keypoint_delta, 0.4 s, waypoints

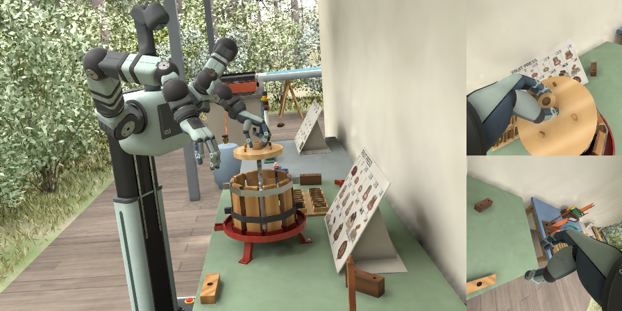R -96 301 1166, 0 100 0, 56 0 -83, 57, tips 13 4 104, 20 74 105, 5 74 105, -8 34 55. L 44 338 1487, 1 92 -39, -100 0 -3, 26, tips 13 -19 104, 21 -56 105, 5 -59 105, -9 -37 47. Base. Camera 686, -2 24 97, 99 10 0

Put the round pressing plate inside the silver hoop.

R500500500497500504502500496t500499500i500500500m500500500r499500500 L499508500515500500486500499t501480494i498508498m500512496r500500500 B500500500
